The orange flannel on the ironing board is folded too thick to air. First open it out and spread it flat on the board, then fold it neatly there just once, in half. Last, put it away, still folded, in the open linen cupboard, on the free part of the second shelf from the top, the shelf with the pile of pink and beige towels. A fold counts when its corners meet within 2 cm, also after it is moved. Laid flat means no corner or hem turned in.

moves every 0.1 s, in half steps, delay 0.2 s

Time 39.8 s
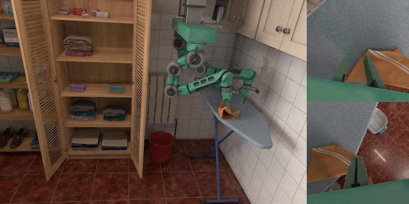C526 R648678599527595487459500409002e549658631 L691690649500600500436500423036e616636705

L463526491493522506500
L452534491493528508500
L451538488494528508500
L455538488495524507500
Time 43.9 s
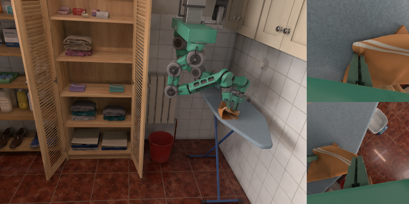C526 R649678599527595488459500409002e549658631 L678705645493599493419490443003e608646709

R521512502 L512456492481498488500
R525514502 L518448488476498484500
R523514501 L520448489476496484500
R521512502 L520452489478496485500
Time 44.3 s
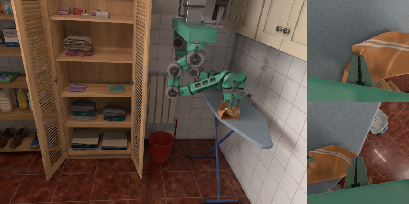C526 R653681599527596488459500409002e552660629 L680697644502598480419490443003e604648713

R516508502 L517464490481498488500
R513506501 L512476492488500493500
L507488494493500495500
L503494497
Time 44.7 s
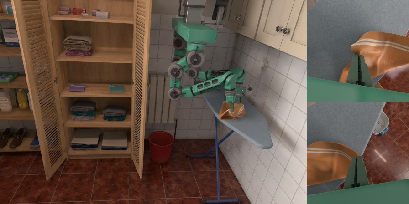C526 R656683600527595488459500409002e555661628 L684689642511594468419490443003e602650716

R500500500
L500500500
hold
hold
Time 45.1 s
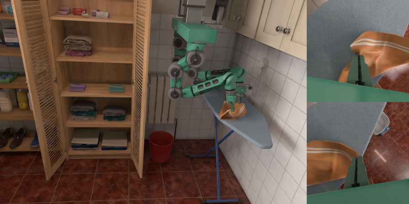C526 R657683600527595488459500409002e556661628 L684688641512593466419490443003e602650716

hold
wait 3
R504502502 L507504499500500494500
R508506501 L516510498501500487500
R516512502 L523518496502500479500
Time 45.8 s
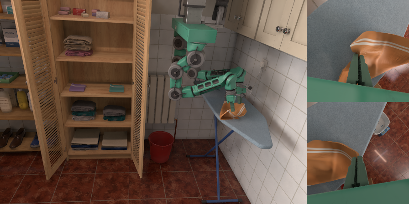C526 R657683600527595488459500409002e556661627 L684688641512593466419490443003e601651716

R521516502 L528524496504500474500
R517516501 L519530497505498476500
R511514500 L504532500507498483500
R504512502 L490530504506500490500
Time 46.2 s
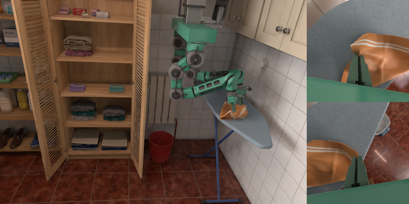C526 R660686600527596487459500409002e558662626 L689692641526591469418504443003e598654717

R500510500 L478528506504500495500
R498508499 L472524506503500499500
R496506498 L469522507504500502500
R496504500 L469520507508498507500
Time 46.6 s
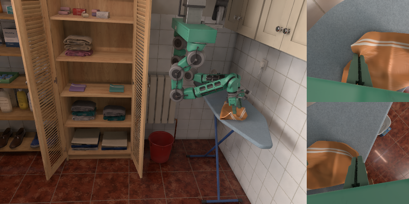C526 R661688600527595488459500409002e558663626 L686698641532590472419511442003e594657719

R494504500 L468522509510498513500
L474514505509500515500
R496502498 L483510504508500512500
L490504503
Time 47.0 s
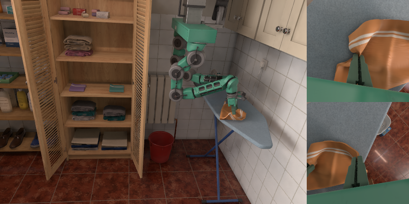C526 R660689600527595487459500409002e556662627 L680703643527594477419509442003e593657719

hold
hold
hold
L500500500500500500515
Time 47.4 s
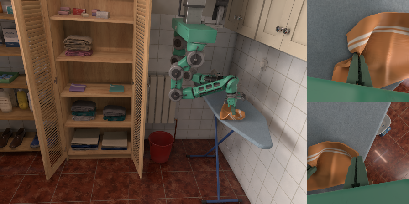C526 R660689600527595487459500409002e556662627 L678703643523595480418507443003e593657718

L500498500500500500529
L500494500
L500490500500500500533
L499486502
L498482506
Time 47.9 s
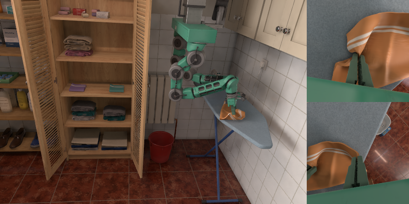C526 R660689600527595488459500409002e556662627 L678703643523595480418507443010e593656718

L498478504
L504476500501498503500
L515472489504494506500
L527474481508490512500
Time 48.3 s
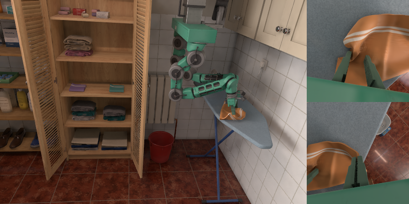C526 R660689600527595488459500409002e556662627 L678698644523595480419507442036e594655718

L538486470512486518500
L541500467512482522500
L535502473511484520500
L522502483507490514500
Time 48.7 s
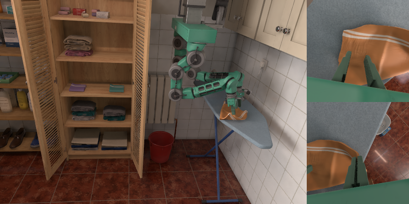C526 R660689600527595487459500409002e556662627 L684695639514598488423503436036e607645707

L510502491504496506500
hold
hold
hold
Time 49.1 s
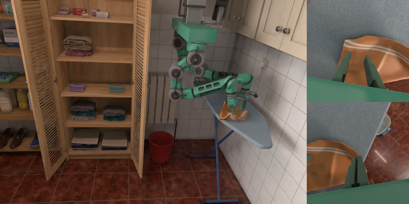C526 R660689600527595487459500409002e556662627 L688696636506600493427500431036e613639702

L512500503504498500500
L526500506512498498500
L537498509516500498500
L540500512518500499500
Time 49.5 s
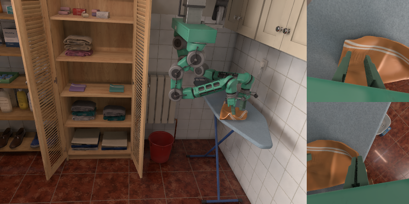C526 R660689600527595487459500409002e556662627 L691696637507600497428503431036e615637700

L531508513513500499500
L520516510507500499500
L508522507
L504516502
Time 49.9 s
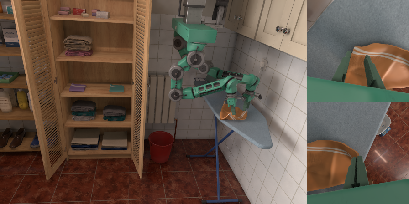C526 R660689600527595487459500409002e556662627 L697697639507600506428509431036e621631696

L500508500
hold
hold
hold
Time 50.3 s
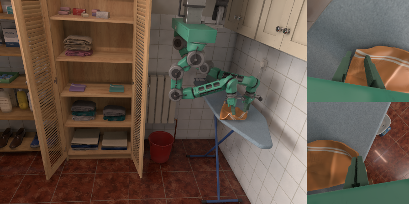C526 R660689600527595488459500409002e556662627 L697699639508599507428510431036e621631696

L500502500
L500504500
L501508498
L501508498
L501510498
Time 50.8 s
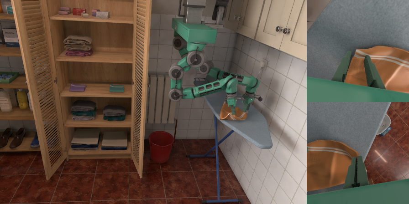C526 R660689600527595488459500409002e556662627 L697700639508599507428510431036e621632696

L503508499
L503508499
L503508499
L500510500
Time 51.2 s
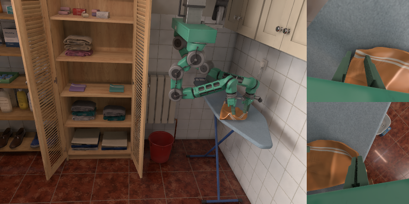C526 R660689600527595487459500409002e556662627 L698702639508599507428510431036e621631696

L498508499
L500508500
L500510500
L500510500
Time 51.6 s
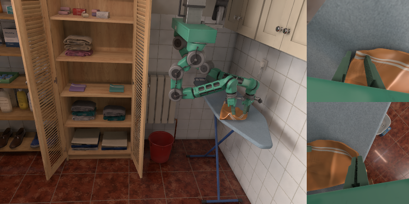C526 R660689600527595488459500409002e556662627 L698704639508599507428510431036e621632695

L500500500
L499498502
hold
hold
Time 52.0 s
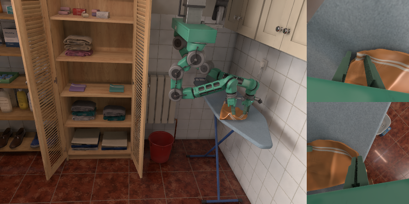C526 R660689600527595488459500409002e556662627 L698704639508599507428510432036e621632696

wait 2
L496504498500500500488
L493506495500500500477
L492508494
L490510492500500500464
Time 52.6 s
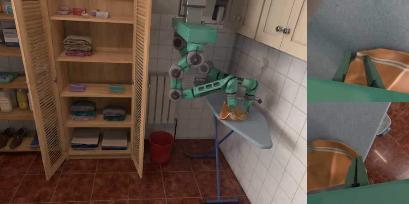C526 R660689600527595488459500409002e556662627 L698704639508599507428510431036e621632695

L490510492
L493508495
L496506498
hold
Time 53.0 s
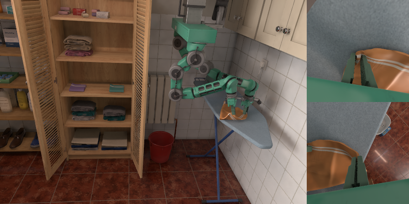C526 R660689600527595487459500409002e556662627 L696705637508600506428510431008e620632695

hold
hold
hold
R502494501 L500494504496498498500
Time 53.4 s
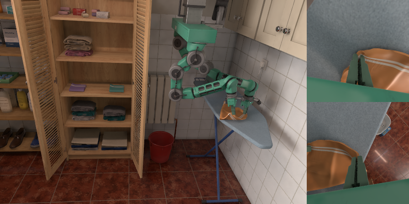C526 R660689600527595487459500409002e556662627 L696706637508599506428510431004e620632695

R504486502499498497500 L503482510493496497500
R505474504499496497500 L505466515487492495500
R507462505500494496500 L505448519481488492500
R516452509499492493500 L508434529477484488500
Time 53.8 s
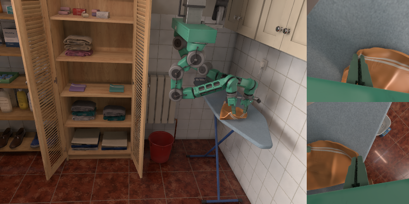C526 R660687600528595488460500408002e557662627 L696702638510600501430508429004e618636699

R524446514497490492500 L509426541476480486500
R536442523496488490500 L514426551480478485500
R547438532495486485500 L521424560485478483500
R555436540495486485500 L521426569488476482500
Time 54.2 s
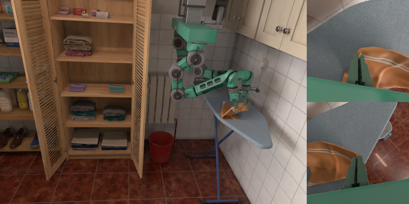C526 R667674604536592488468500405002e562662625 L699685648523596486443502418004e610643710

R560434544496486483500 L520428573489474480500
R561436547496486483500 L523428576490474481500
R561436547498484484500 L523428576490474481500
R565434548498484484500 L523428576491474479500
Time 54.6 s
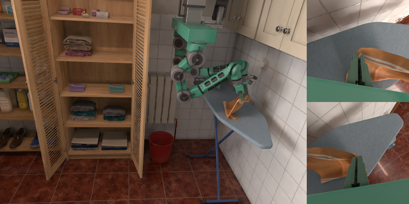C526 R679660614548587490478500402002e572663622 L703669664539591484459502409003e604647718

R564438550496486483500 L523434576493474480500
R565444553496486483500 L525440575494476482500
R567452558498486484500 L529446577495478481500
R573456564499486482500 L533452578497478481500
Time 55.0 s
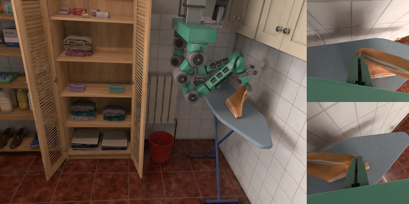C526 R693647625558581494489500401002e586662622 L708655680554583487476501403003e600649724

R575462570501488483500 L533460578499478482500
R576464572501488483500 L533462578499480482500
R576464572501488483500 L533462578499480480500
R574464572501486483500 L533464578499480480500
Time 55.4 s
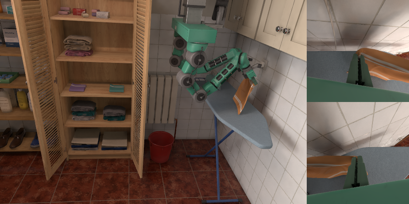C526 R709639640568573499498501400002e599660625 L715646697566575495491501400003e599650728

R575466570501486483500 L533464578499480482500
R570468566500488485500 L531464573498482484500
R559472557499490487500 L524468562500484485500
R542480539500494489500 L517478544500488489500
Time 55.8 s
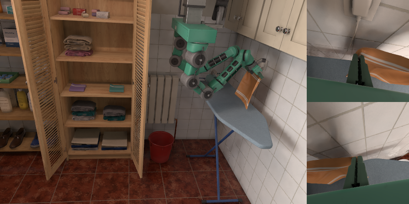C526 R723633653575566504506500400002e611657630 L721639711574567503503501400003e599651731

R527488524500496494500 L509488530500490494500
R513496512 L505494515500494496500
R505498504501498498500
L500502500
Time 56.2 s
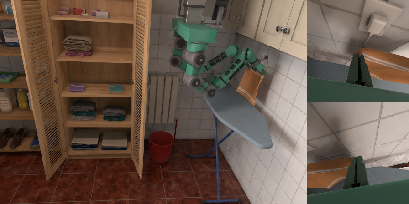C526 R729629659578563507509500400002e615655633 L723636719578562508510500400003e599651732

hold
hold
hold
hold
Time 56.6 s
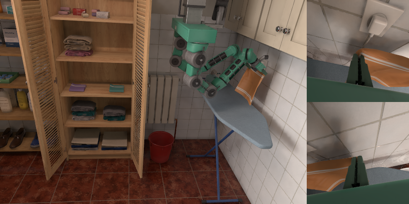C526 R729629659578562507509500400002e615655633 L723636718578562508510500400003e599651732

hold
hold
hold
hold
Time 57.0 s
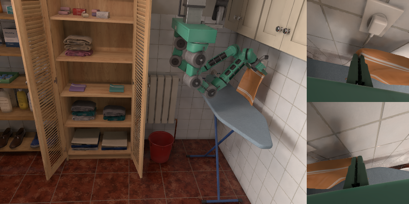C526 R729629659578562507509500400002e615655633 L723636718578562508510500400003e599651732

hold
hold
hold
hold
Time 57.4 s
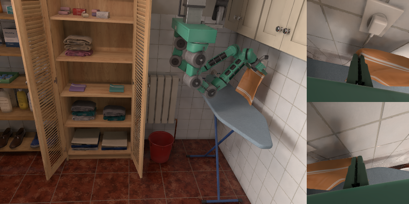C526 R729629659578562507509500400002e615655633 L723636718578562508510500400003e599651732

hold
hold
hold
hold
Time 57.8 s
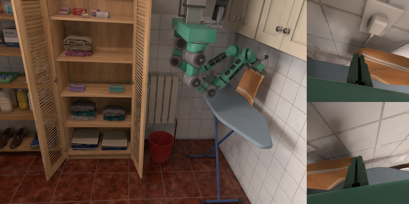C526 R729629659578562507509500400002e615655633 L723636718578562508510500400003e599651732

hold
hold
hold
hold
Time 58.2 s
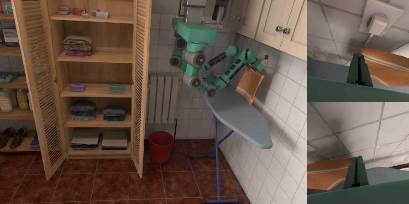C526 R729629659578562507509500400002e615655633 L723636718578562508510500400003e599651732

hold
hold
R498508499499498497500 L500510500501500498500
R498518499500498494500 L498524499500500494500
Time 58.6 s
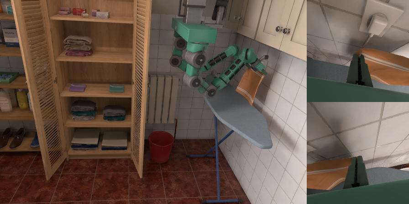C526 R729629659578562507509500400002e615655633 L723636718578562508510500400003e599651732

R494534498500500489500 L494542500500500489500
R486546497502500486500 L487554499502498486500
R466548495502500486500 L468558498502498486500
R445544492501500487500 L446552495501500487500
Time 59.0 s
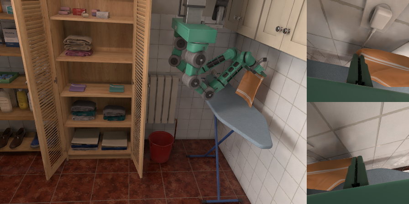C526 R728636659582557508510500400002e607660630 L722644718582557508510500400003e591656733

R422540494 L426544496
R408540493 L412538492
R404546491499498502500 L409540491499498502500
R406554492498498504500 L412546492500498504500
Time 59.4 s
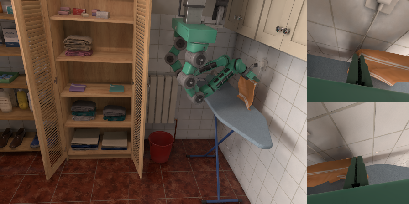C526 R712645657585552508509500400002e587667623 L707654717585552508509500400003e572661738

R412562492500500506500e402502454 L421554493500500504500
R417570492500500506500 L426560496500500506500
R421578492500500506500 L432564496500500506500
R425580493500500506500 L436566493500498506500
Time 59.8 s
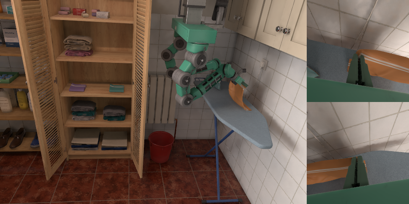C526 R691660655583555508510500400002e565667613 L688667715583555508509500400003e555662745

R429588495500500506500 L438572494500498506500
R431588493500500506500 L441568495500500506500
R433588494500500506500 L445570497500500506500
R436588493500500506500 L446570495500500506500
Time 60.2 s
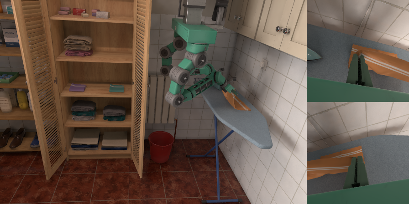C526 R677676654581558508510500400002e548660601 L676680714581559508509500400003e543659753

R440584495500498506500 L448566496
R444576494 L454558496498498504500
R450562495498500504500 L460548497498498504500
R461546495 L467538497
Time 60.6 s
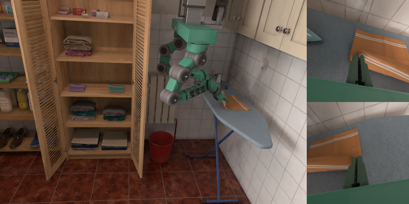C526 R663695652578562508510500400002e540653589 L664695713578562507510500400003e537656761

R475528498 L477526499
R483516499500500500516 L487514501500500500514
R493506495 L494504504
R497500490500500500530 L496500509499500502528
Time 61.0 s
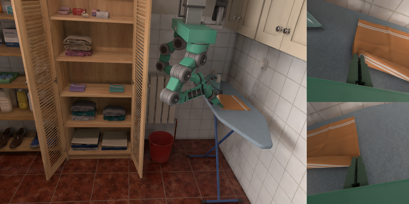C526 R658701652578562507509500400002e541650582 L660699712578562507509500400003e536654766

R497496486 L493498517
R497496481 L490498520
R492496482 L479498520
R485494483500500500519 L469498518501500498514
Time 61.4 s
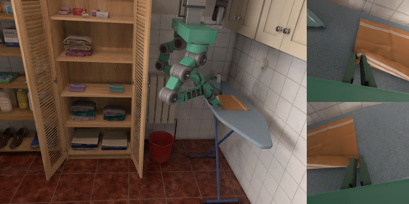C526 R657700648578562507509500400022e537648583 L658699716578563507509500400027e533652766

R477492488 L454498512
R468490489499500502500 L441496506501500503500
R464482494498500514500 L435488499499500517500
R463470496497500529500e499488493 L440476495497500529500e498506525
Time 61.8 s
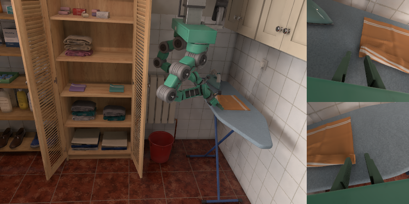C526 R651698646577564507509500400036e535642579 L647698718577564507509500400036e529647775

R470450499497500540500 L452452496496500537500
R478442500497500540500 L467436495497500538500
R488456504498500525500 L482452497498500525500
L494482498500500511500
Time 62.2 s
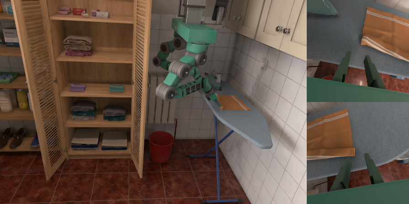C526 R646689645560579505509500400036e533643584 L638690717561579506509500400036e528648775

hold
L500500500
hold
hold
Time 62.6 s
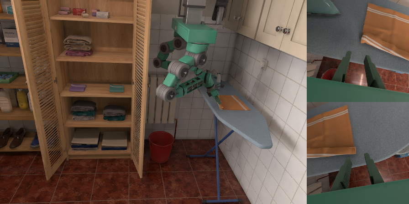C526 R645687645557582505509500400036e534644585 L637687717557582506509500400036e529649773

R510500506500498506500 L512502496500500506500
R526502515499498513500 L526506494498500514500
R553506528498500521500 L549508490496500524500
R572510540498500532500 L565512488496500535500
R586508548498500536500 L580510485496500542500
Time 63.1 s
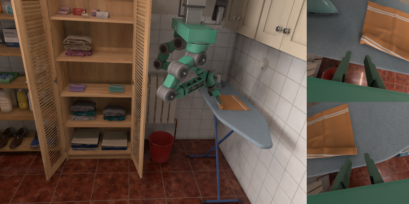C526 R650688649550587505510500400036e542654596 L642689716548587505509500400036e534656761

R590506550497500538500 L582510484495500543500
R587512546495500539500 L576514484495500543500
R586520544496500537500 L569518485496500542500
R584532539497500533500 L562524486497500540500
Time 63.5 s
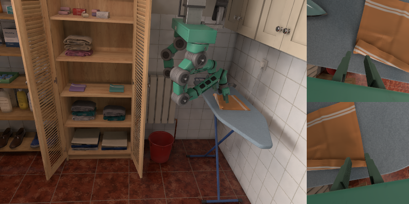C526 R667690658528596503510500400036e575664618 L657691713524597502510500400036e564663741

R576540531499500530500 L550530488496500537500
R557542523499500523500 L534532490497500529500
R539540516498500514500 L523532492499500519500
R518540509499500508500 L511534494
